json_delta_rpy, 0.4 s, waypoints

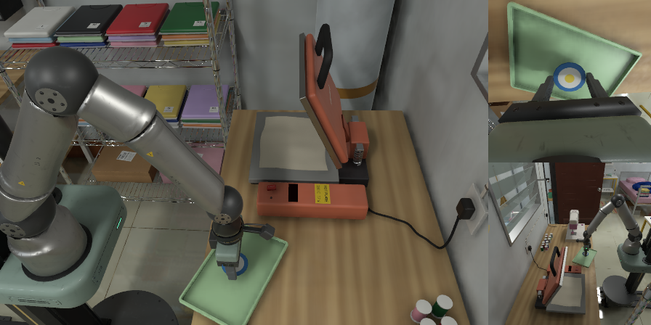R 465 23 836, 0 0 -100, 0 -100 0, 64. Camera 593 -431 1644, -12 70 -71, 99 10 -7

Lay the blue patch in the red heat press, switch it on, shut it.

{"arm": {"position": {"x": 26.9, "y": 69.8, "z": 57.4}, "rotation": {"roll": 0.2, "pitch": -2.8, "yaw": 0.0}, "grip": 0.55}}
